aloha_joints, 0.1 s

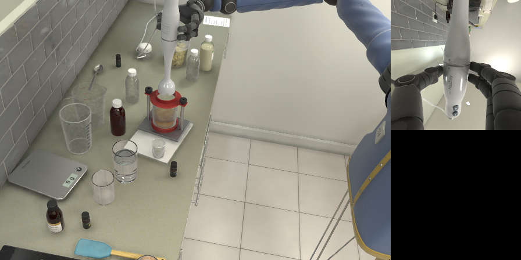R joints 102 75 -110 98 12 53 3, 811 -359 1339, 25 97 1, -97 25 -1, 53, tips 0 -38 176, 15 37 178, -15 37 178. Torso joints 773. Base. Camera 559 892 2022, 8 -75 -66, -98 -18 8
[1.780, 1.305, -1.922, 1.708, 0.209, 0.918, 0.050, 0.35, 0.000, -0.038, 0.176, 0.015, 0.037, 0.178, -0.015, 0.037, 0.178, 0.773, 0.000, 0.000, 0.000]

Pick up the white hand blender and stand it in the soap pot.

[1.771, 1.304, -1.922, 1.706, 0.215, 0.918, 0.046, 0.25, 0.000, -0.007, 0.165, 0.015, 0.013, 0.171, -0.015, 0.012, 0.171, 0.773, 0.000, 0.000, 0.000]
